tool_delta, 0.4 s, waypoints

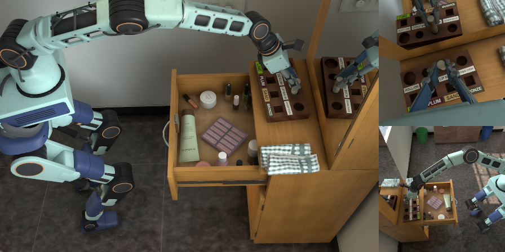R 282 985 823, 52 85 0, 0 0 -100, 20. Base. Camera 1817, -5 83 56, 100 6 0

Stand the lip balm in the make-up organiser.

R500500500499500500512 B501500500
